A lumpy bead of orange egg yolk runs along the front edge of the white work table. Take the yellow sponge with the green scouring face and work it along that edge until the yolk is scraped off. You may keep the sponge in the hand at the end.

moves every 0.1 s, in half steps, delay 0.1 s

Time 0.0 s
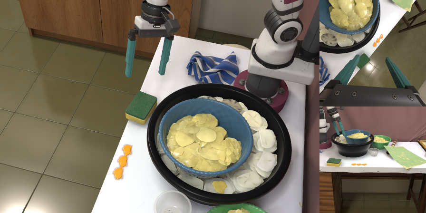C550 R493680427488594470409477467080

hold
R499508504498506498500
R500522512497514495500
R502540525493524493500
R501554537492534490500
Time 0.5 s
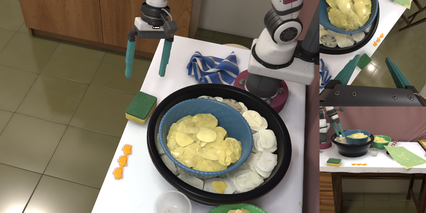C550 R493683429488594469406479473080

R500560543490542488500
R502562545490544488500
R502564545490542488500
R500566545492542488500
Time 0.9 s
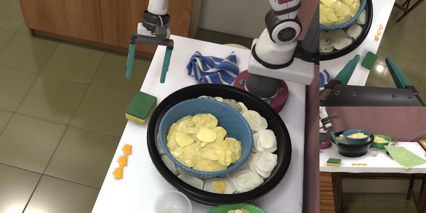C550 R493696438486593465401486504080

R499568540492542486500
R500568533490542486500
R500562522492536490500
R498550512495526493500
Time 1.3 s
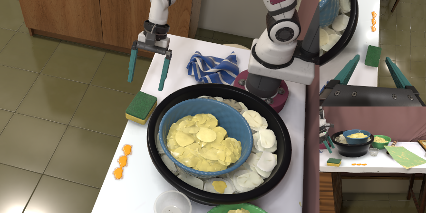C550 R493710446484591462406498534080

R497532504499514496500
R500514500
hold
hold
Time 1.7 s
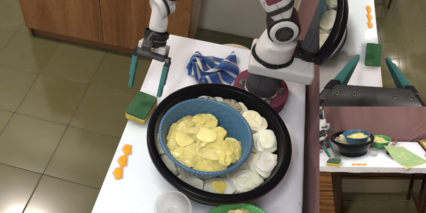C550 R493716446483591462409501542080

R498504500
R495526495
R492548490
R492558488
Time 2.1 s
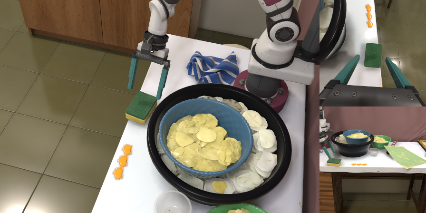C550 R492720446483591462409501542080

R494558489500502502500
R496546491
R497534493500500500465
R496518497
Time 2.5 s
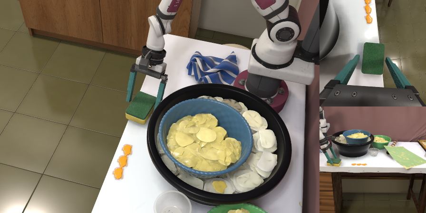C550 R491731444483591462410501543080

R498508498
R500502500
hold
hold
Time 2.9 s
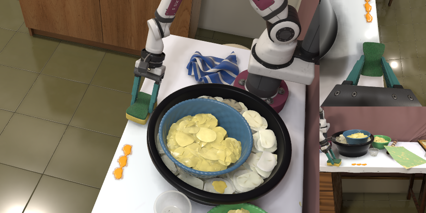C550 R491732443483591462409501542047

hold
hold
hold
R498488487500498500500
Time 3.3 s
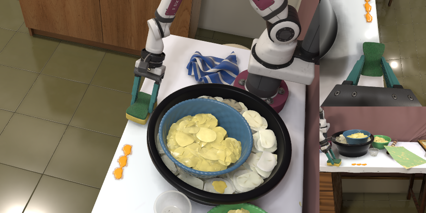C550 R491732443483591462409501542047

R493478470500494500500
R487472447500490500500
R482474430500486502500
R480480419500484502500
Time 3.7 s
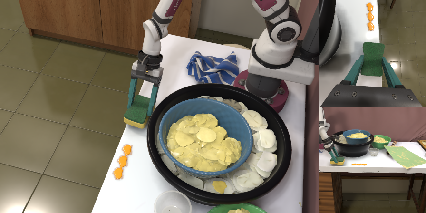C550 R489728435485591462407500538055

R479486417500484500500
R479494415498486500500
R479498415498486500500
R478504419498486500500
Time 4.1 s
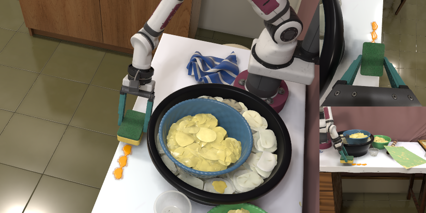C550 R485726418489591461404500527063

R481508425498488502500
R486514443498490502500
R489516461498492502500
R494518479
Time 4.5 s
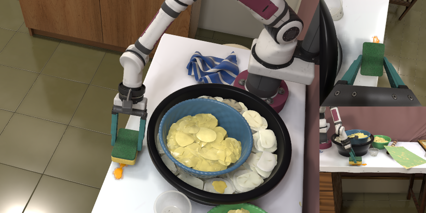C550 R481728404493591460402500519054

R497518491
R498516498
R498512500
hold
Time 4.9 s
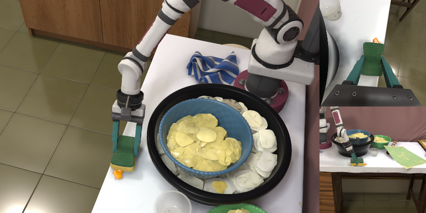C550 R480732402493591459402500518047

hold
hold
hold
hold
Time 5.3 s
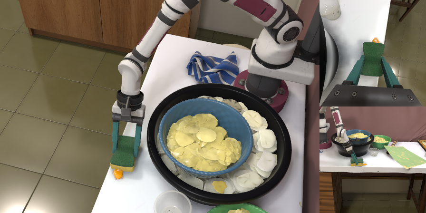C550 R480732402493591459402500518047

hold
R497492495498500500500
R494486489494500501500
R492486478494500501500
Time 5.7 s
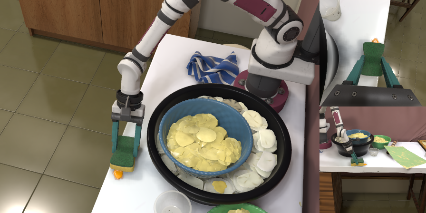C550 R480731401493591458402500518047

R491492470494500501500
R490498466
R492504468500500500500
R494510475504500501500
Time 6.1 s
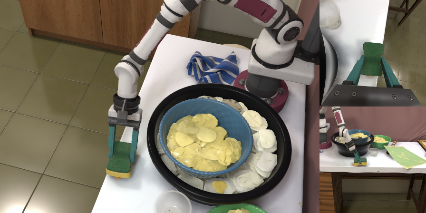C550 R478730395492589455402500518047

R497514481506500499500
R498512487
R500508490502500500500
R502506498504500501500
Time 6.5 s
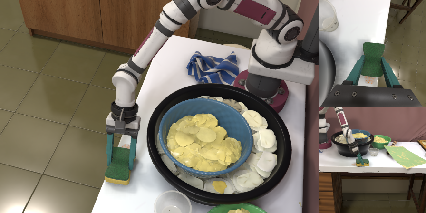C550 R478732392493591458402500518047

R506504509506500499500
R510504522506500499500
R512504533504500499500
R511504539
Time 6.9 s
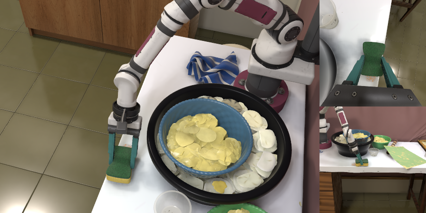C550 R479733394493592462402500518047

R509504538
R506504532498500500500
R502504523494500501500
R497504508494500501500
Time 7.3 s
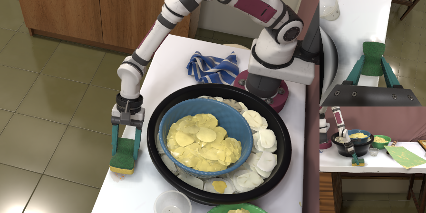C550 R480733401493592460402500518047

R493504493494500501500
R492504476494500501500
R490504464494500501500
R489504457
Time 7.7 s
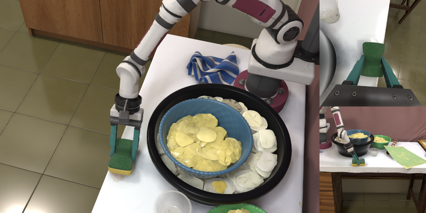C550 R479733398492589456402500518047

R491504460500500500500
R494504466504500501500
R498504477506500499500
R503504494508500499500
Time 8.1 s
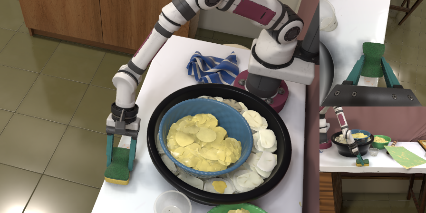C550 R477733391492590457402500518047

R508504512508500499500
R513504529507500497500
R516504544505500497500
R515504553
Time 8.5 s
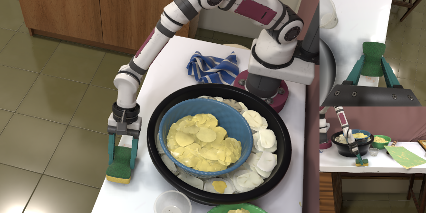C550 R479733394493592462402500518047

R513504553
R509504542498500500500
R505504527496500501500
R499504508494500501500
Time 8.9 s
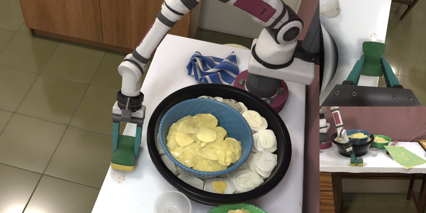C550 R481733403493592460402500518047

R494504491494500501500
R489504470494500501500
R486504455494500501500
R485504447
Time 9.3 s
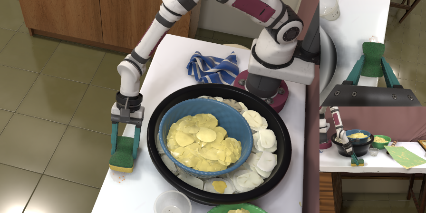C550 R479733400492590456402500518047

R488504445500500500500
R492502456504500501500
R497502471506500501500
R503502492506500499500
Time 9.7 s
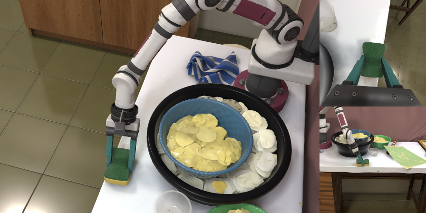C550 R477733391492590458402500518047

R508504514507500497500
R514504533507500497500
R518504548506500499500
R516504558
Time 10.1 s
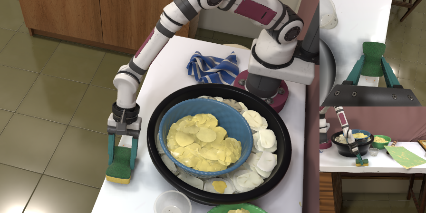C550 R479733394493592462402500518047

R514504557
R512504547498500500500
R506504532496500499500
R500504512494500499500
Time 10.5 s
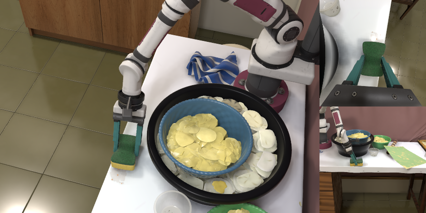C550 R481733404492592461402499518047

R497504495494500501500
R492504478494500501500
R488504465496500501500
R488504455496500501500
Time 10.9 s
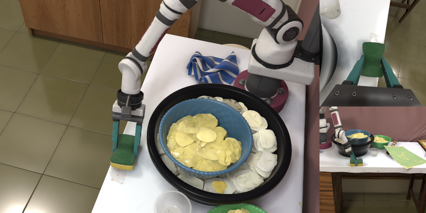C550 R480733402492590457402500518047

R487504449
R489504449500500500500
R490502455
R494502466502500500500
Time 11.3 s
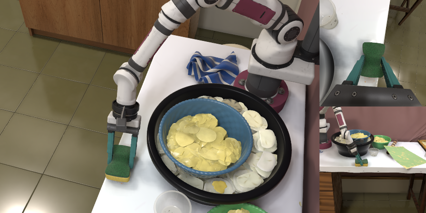C550 R477733393492590456402500518047

R498504477504500499500
R501504492506500499500
R506502509506500499500
R512504525506500499500
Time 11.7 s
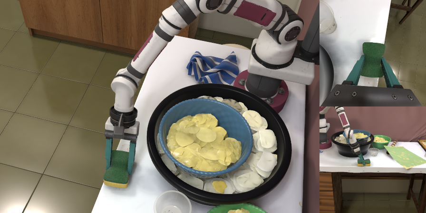C550 R477733389493591460402500517047

R513504539506500499500
R515504550
R516504556504500499500
R515504553502500498500
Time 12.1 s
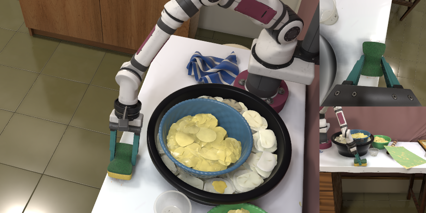C550 R480733398493592462402499518047

R513504549500500498500
R509504538498500500500
R505500527496500499500
R502484523
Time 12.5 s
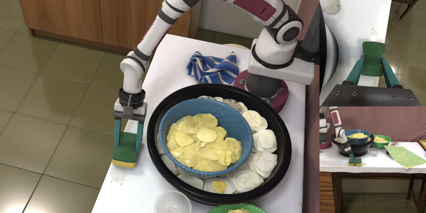C550 R482733406492592461402499518047

R504464523
R504448533
R506442546
R507446562502502498500
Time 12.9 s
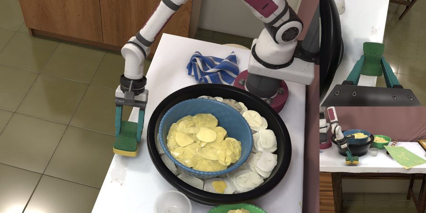C550 R482725412492591460402500518047

R511454573502504498500
R513466584504504499500
R515476586504504499500
R510488557
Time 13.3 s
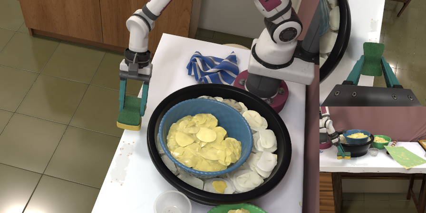C550 R485716428491592462402499520047

R506496521
hold
hold
hold
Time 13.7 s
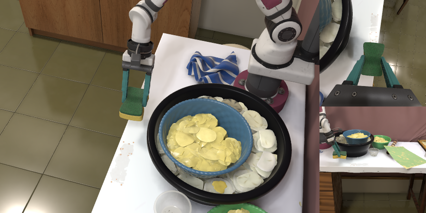C550 R486715433492592462402500521047

hold
hold
hold
hold
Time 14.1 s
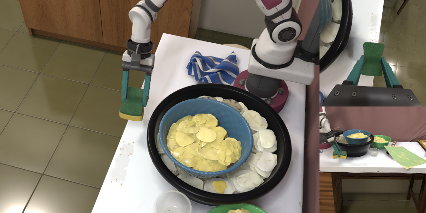C550 R486715433492592463402500521047

hold
hold
hold
hold
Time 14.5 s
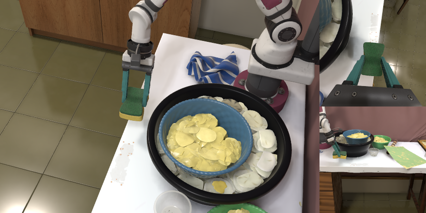C550 R486715433492592463402500521047

hold
hold
hold
hold
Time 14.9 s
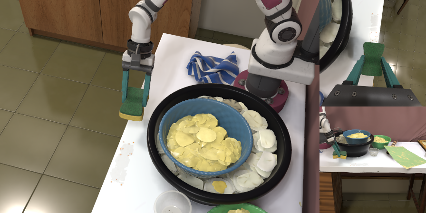C550 R486715433492592463402500521047

done
